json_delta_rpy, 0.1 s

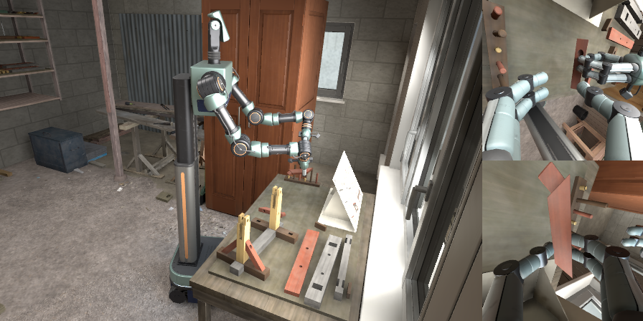R 568 -51 173, 13 61 -78, -6 79 61, 18, tips 0 -18 145, 12 17 146, -12 17 146. L 573 59 232, -9 -60 -79, -13 -78 61, 38, tips 0 28 145, 12 -28 147, -12 -27 147. Base. Camera 329 -1660 915, -7 91 -40, 100 8 3

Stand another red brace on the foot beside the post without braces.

{"right": {"position": {"x": 11.6, "y": 14.1, "z": 5.9}, "rotation": {"roll": 2.6, "pitch": -1.4, "yaw": 1.4}, "grip": 0.02}, "left": {"grip": 0.30}}
